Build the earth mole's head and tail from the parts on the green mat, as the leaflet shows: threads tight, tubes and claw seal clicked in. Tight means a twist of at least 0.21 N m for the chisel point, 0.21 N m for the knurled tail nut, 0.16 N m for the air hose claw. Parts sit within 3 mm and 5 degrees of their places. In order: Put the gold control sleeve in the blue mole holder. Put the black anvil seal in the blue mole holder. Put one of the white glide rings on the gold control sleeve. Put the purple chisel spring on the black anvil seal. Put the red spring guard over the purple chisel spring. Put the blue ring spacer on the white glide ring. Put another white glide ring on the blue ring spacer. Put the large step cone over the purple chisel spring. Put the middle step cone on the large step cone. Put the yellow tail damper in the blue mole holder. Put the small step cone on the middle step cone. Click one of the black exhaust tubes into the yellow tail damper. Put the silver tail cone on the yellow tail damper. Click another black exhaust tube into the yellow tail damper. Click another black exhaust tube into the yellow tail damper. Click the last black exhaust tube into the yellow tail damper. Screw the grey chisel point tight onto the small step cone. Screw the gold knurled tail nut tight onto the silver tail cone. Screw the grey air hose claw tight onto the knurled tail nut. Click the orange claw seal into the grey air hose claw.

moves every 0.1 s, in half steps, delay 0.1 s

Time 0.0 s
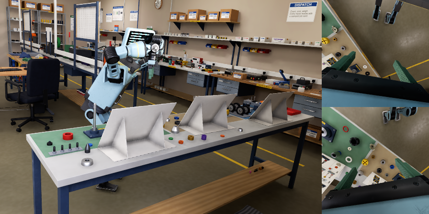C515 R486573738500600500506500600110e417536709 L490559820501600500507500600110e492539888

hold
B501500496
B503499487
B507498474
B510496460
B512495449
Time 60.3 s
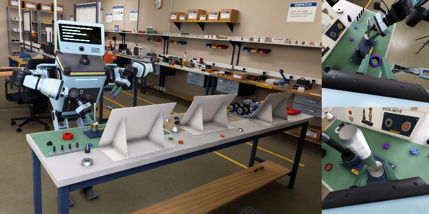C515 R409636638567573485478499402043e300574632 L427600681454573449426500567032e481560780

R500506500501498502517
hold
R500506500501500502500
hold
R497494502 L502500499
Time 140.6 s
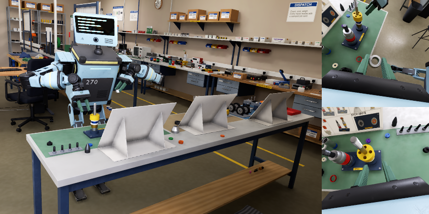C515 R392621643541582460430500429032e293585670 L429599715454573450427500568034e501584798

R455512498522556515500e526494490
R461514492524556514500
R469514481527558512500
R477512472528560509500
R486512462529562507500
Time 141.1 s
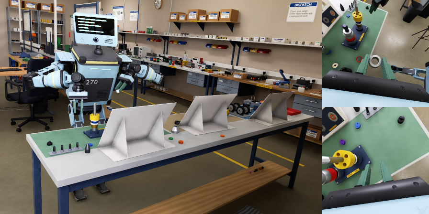C515 R381625639507595470402501481028e302585667 L429598715454573450427500568034e501584798

R492512454531566501500
R500512447531566499500
R506510442529564495500
R508508449524552493500
R506506462517538493500
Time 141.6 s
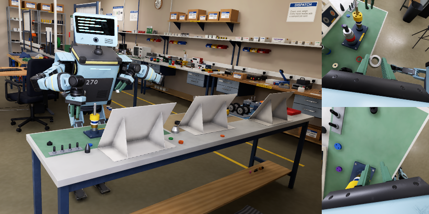C515 R381627627498600495406500535028e314586665 L429599715454573450427500568034e501584798

R503504480507520496500
hold
hold
B501500500
B507497500
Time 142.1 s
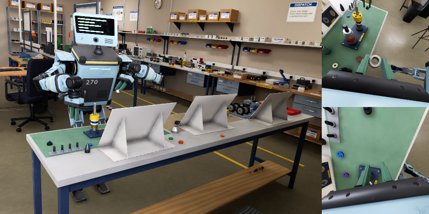C515 R381628623500600500412500547028e318586665 L429598715454573450427500568034e501584798

B518491500
B531484500
B542478500
B549475499
B554474499
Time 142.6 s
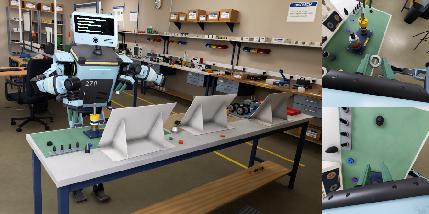C515 R384628607500600500412500547028e320586652 L432598699454573450427500568034e503584785

B553474500
B549475500
B542479500
B532484500
B519490500
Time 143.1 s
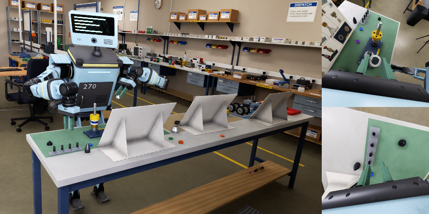C515 R389628577500600501412500547028e326586622 L438599668453573450427500568034e509584754

B507497500
hold
hold
hold
hold
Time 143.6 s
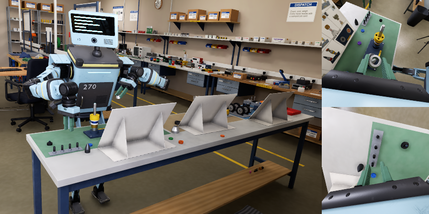C515 R390627575500600500412500547028e327586616 L438598667454573450427500568034e510584749

hold
hold
R502500503 L501504502
R510508510500504500500 L500526500
R523518521500510500500 L501550497
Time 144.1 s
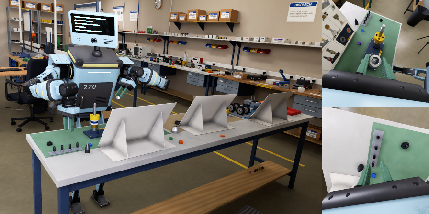C515 R390628575500600500412500547028e327586616 L438599666454573450427500568034e510584749

R536530535500516500500 L502560499500498500500
R545536544500520500500 L503556501
R540532539500518500500 L501534502
R530522529500512500500 L500512500
R513512515500506500500
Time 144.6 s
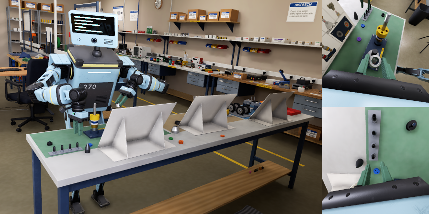C515 R401636584500600500420500560028e332591618 L439612666454573450426500568034e509591752

hold
hold
hold
R493520483 L488500484
R486540471 L475502468
R486554471 L470510462
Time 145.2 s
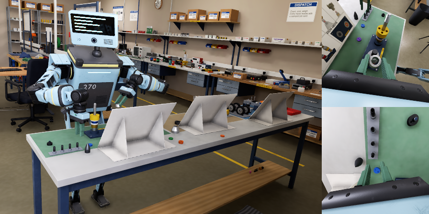C515 R400640583500600500421500561028e332593618 L437612664454573450427500568034e507592747

R491552480 L475514468
R497532490 L486518483
L495522496
L500532500
L500542500
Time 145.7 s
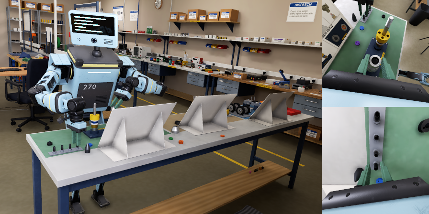C515 R399648579500600500421500561028e333595619 L432616658454573450426500568034e505594743

L500538500
L500528500
L499516498
hold
hold
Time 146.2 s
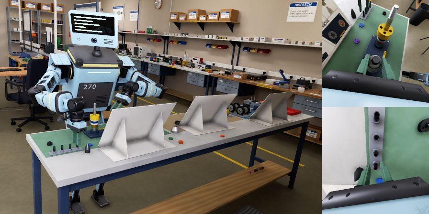C515 R398648579500600500421500561028e332595619 L432623658453572449427501568034e504598745

hold
R500502500 L500508500
R500504500500500500472 L500504500503500498518e503492496
hold
L501500497
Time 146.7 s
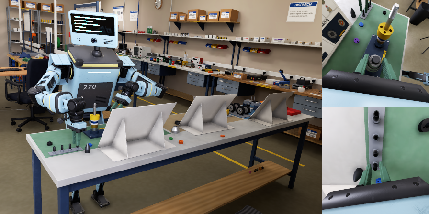C515 R398649579500600500421500561015e332595619 L432623658454573450427500568046e504598745

L500498500500500500500
R500496500 L501496502
R501480502 L511482512
R504458507500496500500 L524466523500498500500
R508438523500484500500 L548462533500490500500
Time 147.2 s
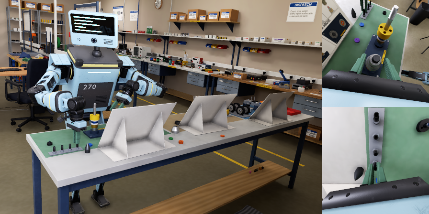C515 R399644580500600500420500560010e332594618 L435619660454573449426500567052e506595747

R514426541500474500500 L569470537500478500532
R520424555500464500500 L590494530500464500500
R526426566501454502500 L604518522500454500500
R529436576503450501500e507462492 L610528521500450500500
R531442584502446499500e510452490 L610530521500448500500
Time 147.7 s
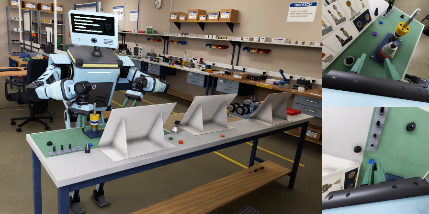C515 R404626593500600499405500532010e332588617 L457618668471573438410500543052e511593764

R531448588500442500500e513442490 L610528521500446500500
R532454590501442502500e521446493 L609530523500448500500
R535458591503440501500e530452497 L610530525500448500500
R536466592503438501500e534460499 L612528524500448500500
R535476595500438500500e540474503 L612526524500448500500
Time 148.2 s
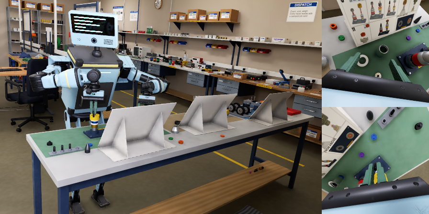C515 R412613617500600500403500477010e336575615 L487626674504573432400500494084e511592782

R532488594500438500500 L611530527502448499500
R529498576500448500500 L611530530502446499500e496498518
R521506555502464499500 L608530529500448500500
R511506528502482499500 L607528527500448500500
L605526528502450499500
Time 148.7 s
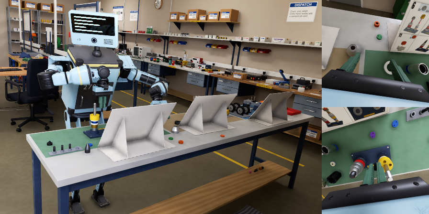C515 R420611637500600500423500436010e347571616 L517634682535573442415499447084e510592789

L582520523501460497500
L558516518499470498500
L531508510500484500500
hold
hold
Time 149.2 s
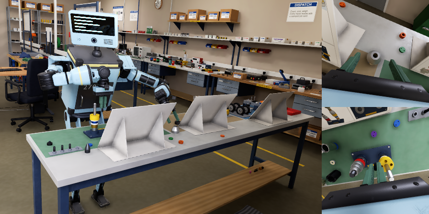C515 R420611638500600500423500436010e347572616 L534638686550573454433500426084e509595788

hold
hold
R483502491 L507528492
R468506484 L515556482e497520479
R462510482 L520570478e494526473
R465512483 L521564477e492528473
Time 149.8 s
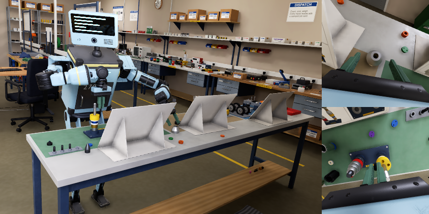C515 R416612636500600500423500436010e343572615 L536644685550573454433500426084e509597786

R477514492 L514548488e493520483
R489518501 L505524497
R497516504 L500508500
R500514500
R500514500
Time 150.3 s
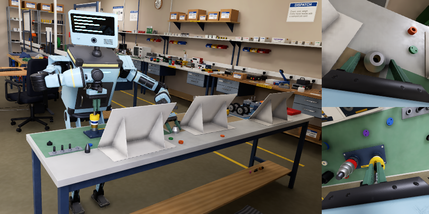C515 R411616634500600500423500436010e338575615 L539654681551573454433500426084e508601782

R500514500
hold
hold
hold
L500504500498500501460
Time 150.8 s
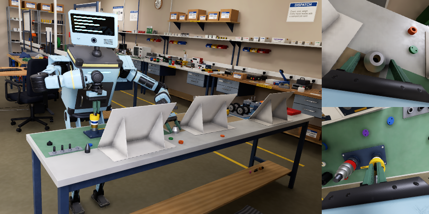C515 R411618634500600500423500436010e337575615 L539654681551573454433501426084e508601782

L500504500498500501460
L500504500501500502460
L498504497501500502460
L501504497499500503460
L502504499498500501490
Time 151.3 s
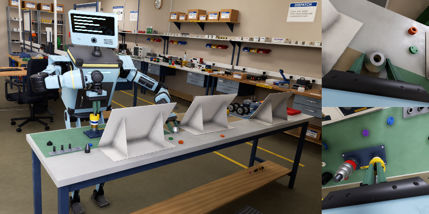C515 R411618634500600500423500436010e337575615 L539654682551573454433501426057e508601782

R502508499 L498492497500500500490
R502520499 L493472495501502502490
R500526500 L480442488498506501500
R498522501 L459420480498510501500
R498516501 L443412472500514500500
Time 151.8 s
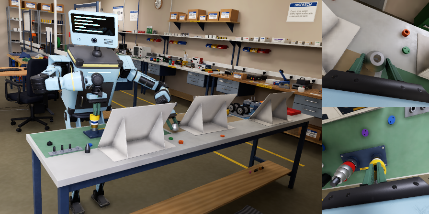C515 R411622634500600500423500436010e337577615 L535646680549573453431500428057e508599782

R499514498 L438412466500516500500
R499512498 L435414465500518500500e511476471
R497508499 L435412465500518500500e511474466
R498498501 L434410464499518498500e508476461
R498492501 L434410464499516498500
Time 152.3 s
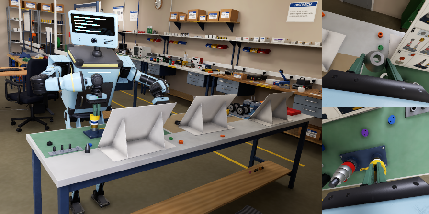C515 R411623634500600500423500436009e337578615 L518623671541573446421500439057e511594776

R500488500 L436412467500516500500
L434414468500516500500
L440422471500516500500
L456442479500512500500
L472462486
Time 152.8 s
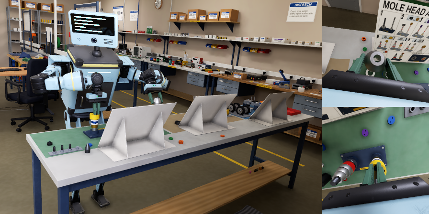C515 R411621634500600500423500436009e337577615 L501601663533573441413500451057e512587762

L488484495500502500500
hold
hold
hold
hold
R500504500
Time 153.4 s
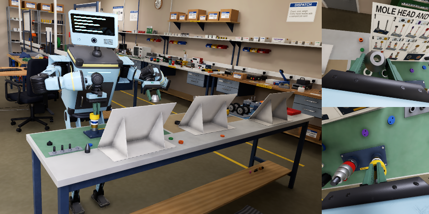C515 R411621634500600500423500436009e337577615 L499598661532573440412500453057e512586758

R500508500500500500516
R498508501
hold
hold
R500496500
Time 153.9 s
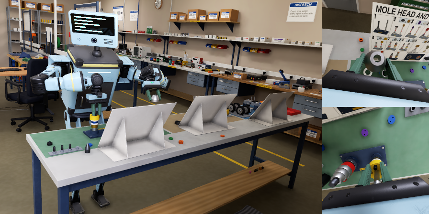C515 R411622634500600500423500436025e337578615 L499598661532573440412500453057e512586758

R500476500
R500452500
R501430497500498500500
R500424488500494500503e503438498
R499454453498478501500e492450498
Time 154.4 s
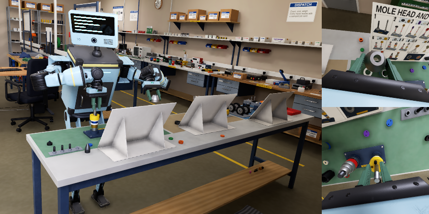C515 R411609633500600500425500434026e338569615 L499598661532573440412500453057e512586758

R497494417500460500500e486486499
R493524398501452502500
R494534396498450501500 L499498498
R492540396498446501500
R489542398499444498500
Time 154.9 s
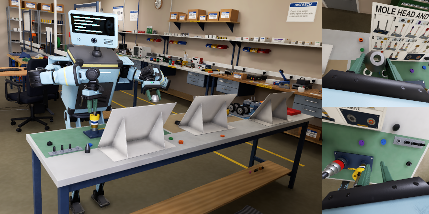C515 R410613607500600501460500409028e334570614 L499598661532573440412500453057e512586758

R478546400499440498500
R468548406497438499500
R456552413498434501500
R445554418498430501500
R436556426497426499500
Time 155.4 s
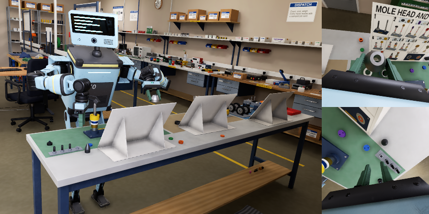C515 R402625584500600501512501401028e332574614 L499598661532573440412500453057e512586758

R433554437497428499500
R440544451498442501500
R455530465498458501500
R480514484500478500500
R493506495500492500500
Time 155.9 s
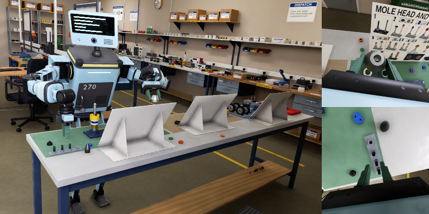C515 R387637571500600500560500420028e324578615 L499598661532573440412500453057e512586758

R500500500
hold
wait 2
R516520512
R529542523
R527554524
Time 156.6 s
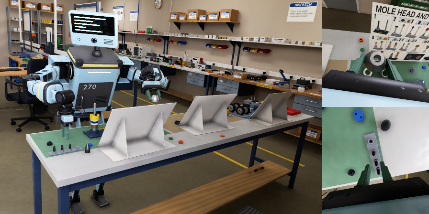C515 R388638571500600500562500421028e325579615 L499598661532573440412500453057e512586758

R519550517
R509532509
hold
hold
R500500500
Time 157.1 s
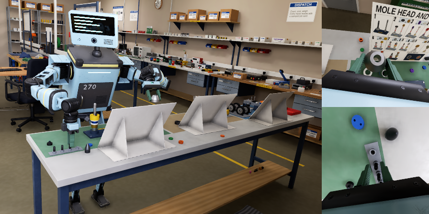C515 R392649575500600500562500421028e328583616 L499598661532573440412500453057e512586758

R500500500500500500471
hold
hold
hold
R500496500
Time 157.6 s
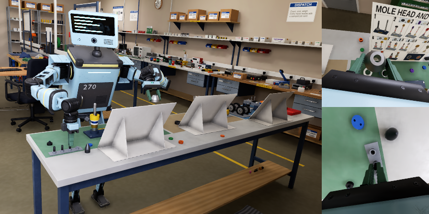C515 R392649575500600500562500421009e328583616 L499598661532573440412500453057e512586758

R500480504
R497462511
R489450534e465472499
R479446557
R476446575
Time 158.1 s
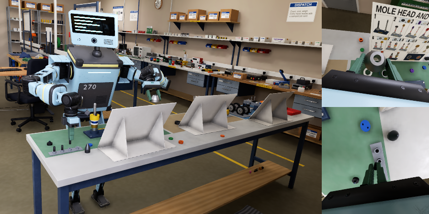C515 R391640580500600499562500421009e324580615 L499598661532573440412500453057e512586758

R474450585
R479452590
R487454592
R499456592503498501500
R507456595
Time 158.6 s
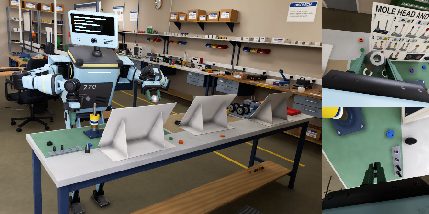C515 R386627604500600499562500421009e311575617 L499598661532573440412500453057e512586758

R516460594
R522462596502498499500e527482494
R524462596
R525462594
R529462592
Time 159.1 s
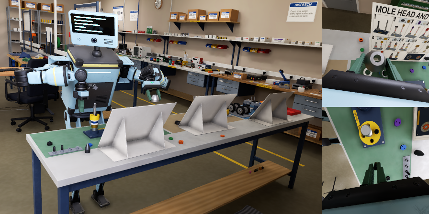C515 R391616629500600500563499422009e314571616 L499598661532573440412500453057e512586758

R536464590501498502500
R552478581
R564492565502498499500e592488501
R560506537502498499500
R546514513
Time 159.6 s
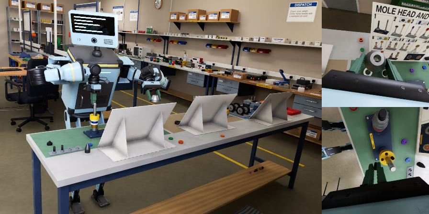C515 R404610650500600500564500423009e335567614 L499598661532573440412500453057e512586758

R524512502
hold
hold
hold
R510502485
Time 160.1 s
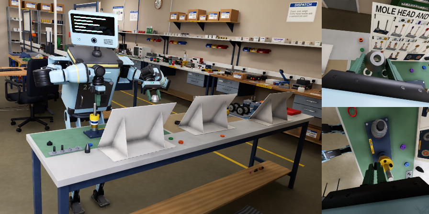C515 R409611650500600500564500423009e341568615 L499598661532573440412500453057e512586758

R517504470
R517508465
R512510468
R506514478
R500516491
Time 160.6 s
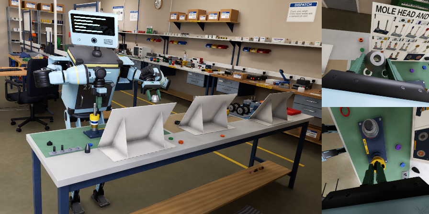C515 R412614643500600500564500423009e341569615 L499598661532573440412500453057e512586758

R496516497
R497514499
R500514500
R500512500
R500508500
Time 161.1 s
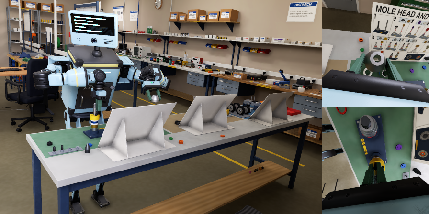C515 R412618642500600500564500423009e341571615 L499598661532573440412500453057e512586758

hold
hold
hold
R500512500
R500524500
R500526500
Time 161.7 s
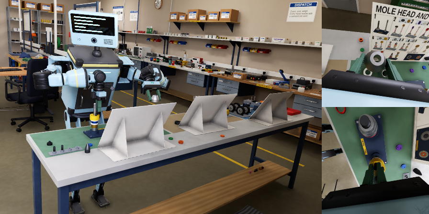C515 R412619642500600500564500423009e340572615 L499598661532573440412500453057e512586758

R500520500
R498514501
R498514501
R498510501
R498502501
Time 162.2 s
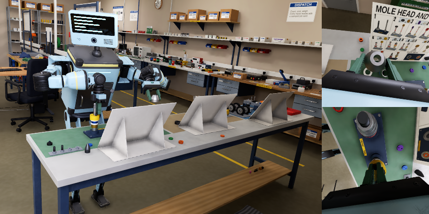C515 R412623642500600500564500423009e340574615 L499598662532573440412500453057e512586758

R498496501
R498488501
hold
hold
hold
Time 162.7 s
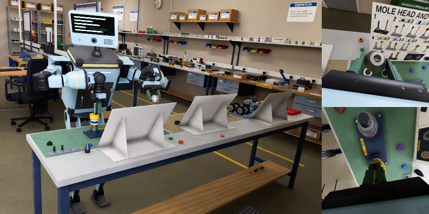C515 R412621642500600500564500423009e340573615 L499598661532573440412500453057e512586758

R501498502
hold
R500502500
R500506500
R500508500500500500516
hold
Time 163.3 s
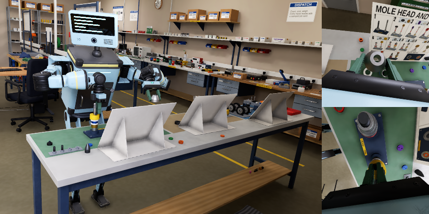C515 R412622642500600500564500423009e340574615 L499598661532573440412500453057e512586758

hold
hold
R500488500
R500466500
R500440500e504462500
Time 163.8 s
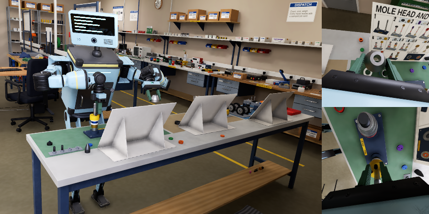C515 R412620642500600500564500423025e340574615 L499598661532573440412500453057e512586758

R500420500
R497414495500508500503
R494414485500518500500
R487440464500542500500e476444502
R476486438500574500500e456464499
